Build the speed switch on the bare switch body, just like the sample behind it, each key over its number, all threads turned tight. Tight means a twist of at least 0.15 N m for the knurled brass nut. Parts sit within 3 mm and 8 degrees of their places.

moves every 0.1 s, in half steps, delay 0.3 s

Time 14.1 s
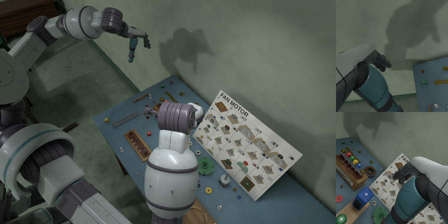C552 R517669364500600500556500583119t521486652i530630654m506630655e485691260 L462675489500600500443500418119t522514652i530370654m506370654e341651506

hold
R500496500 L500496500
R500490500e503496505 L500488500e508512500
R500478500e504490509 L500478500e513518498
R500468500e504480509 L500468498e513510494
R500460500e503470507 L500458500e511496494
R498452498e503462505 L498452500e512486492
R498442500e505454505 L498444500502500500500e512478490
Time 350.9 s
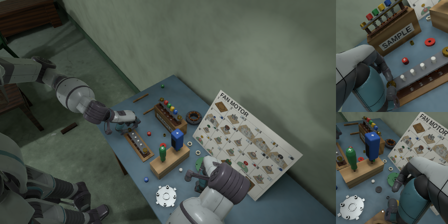C552 R527699326470595490533520592008t524538633i526578636m509554592e464689235 L447737409500600500419500441006t524461633i528426636m509444587e336683468

Li502508497
Lt499491498
Lt496499500i503501500
Lt495502500i503497500
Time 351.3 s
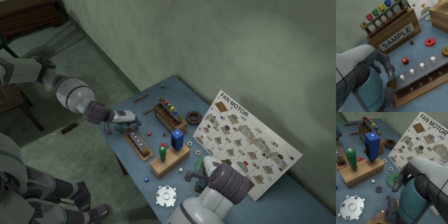C552 R527699325470595490533520592008t524538633i526578636m509554592e464689235 L447737409500600500419500442003t517460633i535428635m509444587e336683468

Lt497503500i503496500
Lt503505500i499494500
Lt510505500i492494500
L500500500t514504500i487495500
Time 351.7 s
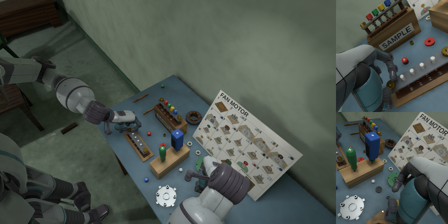C552 R527699326470595490533520592008t524538633i526578636m509554592e464689235 L447737409500600500419500442000t511458633i539430635m509444587e336683468

Lt512502500
Lt507499499i494502499
Lt503496499i499506499
Lt501493499i501508499
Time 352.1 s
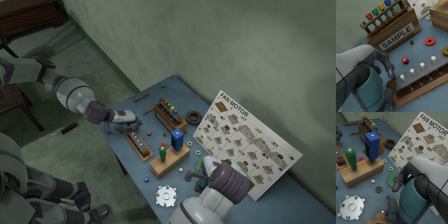C552 R527699326470595490533520592008t524538633i526578636m509554592e464689235 L447737409500600500419500441010t519463633i532423635m509444587e336683468

Lt499493499i501507499
hold
Lt497494498i502506498
Lt496494498i503506498
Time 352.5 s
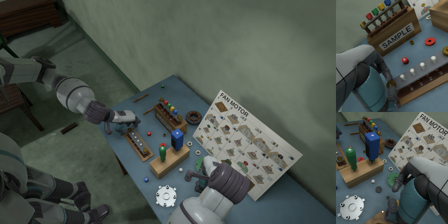C552 R527699326470595490533520592008t524538633i526578636m509554592e464689235 L447737409500600500419500441007t526462632i527426635m509444587e336683468

Lt495493498i505507498
Lt495492498i505508497
Lt495491498i504508497
Lt497491498i503508497
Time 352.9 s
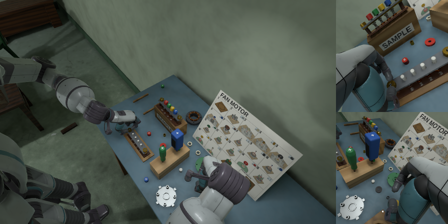C552 R527699326470595490533520592008t524538633i526578636m509554592e464689235 L447737409500600500419500442006t523462633i528426636m509444587e336683468

Lt498491498i501508497
Lt497498500i502502500
Lt496501500i503498500
Lt496502500i502496500
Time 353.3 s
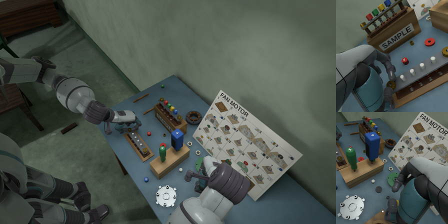C552 R527699325470595490533520592008t524538633i526578636m509554592e464689235 L447737409500600500419500442002t515459633i536429635m509444587e336683468

Lt500504500i501495500
Lt507505500i494494500
Lt513505500i489494500
Lt514504500i488495500
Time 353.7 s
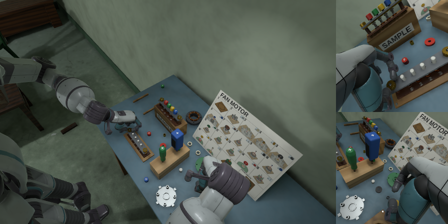C552 R527699326470595490533520592008t524538633i526578636m509554592e464689235 L447737409500600500419500441002t510459633i540428635m509444587e336683468

Lt509501500i492500500
Lt504497499i497504499
Lt501493498i500508498
Lt499493498i501508498
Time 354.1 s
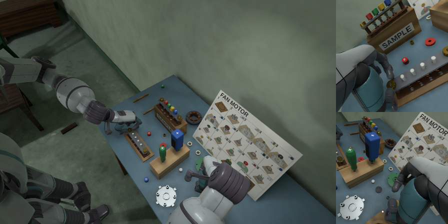C552 R527699326470595490533520592008t524538633i526578636m509554592e464689235 L447737409500600500419500441011t522464633i530422635m509444587e336683468

hold
Lt498494498i502506498
Lt497494498i503506498
Lt496493498i504506498
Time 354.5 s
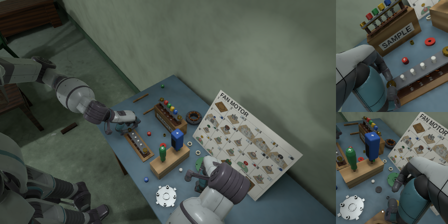C552 R527699326470595490533520592008t524538633i526578636m509554592e464689235 L447737409500600500419500441007t526462633i527426635m509444587e336683468

Lt495492498i504507498
Lt495492498i504507498
Lt496491498i504508498
Lt497491498
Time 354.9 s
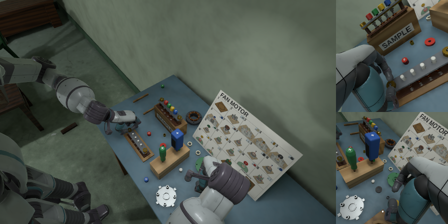C552 R527699326470595490533520592008t524538633i526578636m509554592e464689235 L447737409500600500419500441005t521461633i530427635m509444587e336683468

Lt496496500i503502500
Lt496499500i503499500
Lt495502500i503497500
Lt498503500i502496500
